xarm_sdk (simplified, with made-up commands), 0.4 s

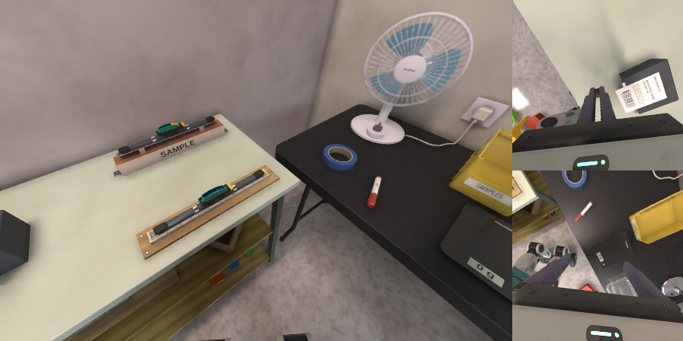R 341 -486 300, 0 0 -100, 0 -100 0, 128. L 195 544 110, -6 -1 -100, 96 26 -6, 10. Base. Camera 150 -4 438, 69 -4 -72, -5 -100 0
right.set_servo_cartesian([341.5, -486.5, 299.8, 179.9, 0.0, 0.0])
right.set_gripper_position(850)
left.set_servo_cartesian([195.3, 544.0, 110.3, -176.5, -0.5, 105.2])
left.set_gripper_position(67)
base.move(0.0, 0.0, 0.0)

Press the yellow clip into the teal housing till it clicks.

right.set_servo_cartesian([341.5, -486.6, 299.8, 180.0, 0.0, 0.0])
left.set_servo_cartesian([254.9, 439.7, 109.5, -173.8, -0.2, 70.7])
left.set_gripper_position(45)
base.move(-0.1, 0.0, 0.0)
